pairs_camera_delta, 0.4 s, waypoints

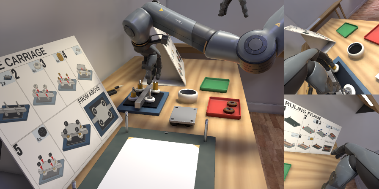R 411 -364 1320, 0 94 34, -74 -23 64, 96, tips 17 -13 122, 29 106 123, 6 107 125, -18 107 121. L 36 -60 1037, 0 94 33, -36 31 -88, 44, tips 16 -16 124, 26 -77 125, 6 -77 125, -13 -40 64. Camera 395, 0 -94 -34

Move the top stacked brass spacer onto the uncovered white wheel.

R: position x=+0 y=+0 z=+1 rotation rx=+0.0 ry=-0.1 rz=+0.0 | L: position x=+13 y=-13 z=+53 rotation rx=-0.2 ry=-6.4 rz=-2.4 grip=+1 thumb thumb_x=+0 thumb_y=+0 thumb_z=+0 index index_x=+0 index_y=+0 index_z=+0 middle middle_x=+0 middle_y=+0 middle_z=+0 ring ring_x=+0 ring_y=+0 ring_z=+3
